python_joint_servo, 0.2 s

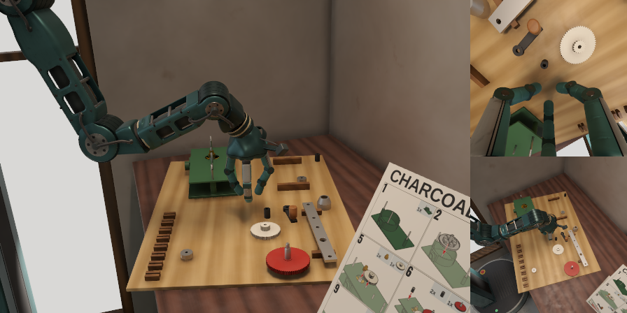R joints 20 15 100 21 -80 151, 500 -114 70, 1 1 -100, -98 -20 -1, 30, tips 0 -23 153, 20 12 153, -20 12 152. Torso joints 757. Base. Camera 241 -1107 562, 21 91 -37, 97 -25 -5
arm.servo_j([0.357, 0.258, 1.753, 0.361, -1.398, 2.638])
arm.gripper.move(0.030)
arm.move_thumb(0.000, -0.023, 0.153)
arm.move_index(0.020, 0.012, 0.153)
arm.move_middle(-0.020, 0.012, 0.152)
torso.move(0.757)
base.move(0.000, 0.000, 0.000)

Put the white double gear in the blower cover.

arm.servo_j([0.456, 0.311, 1.634, 0.376, -1.345, 2.583])
arm.move_index(0.021, 0.011, 0.153)
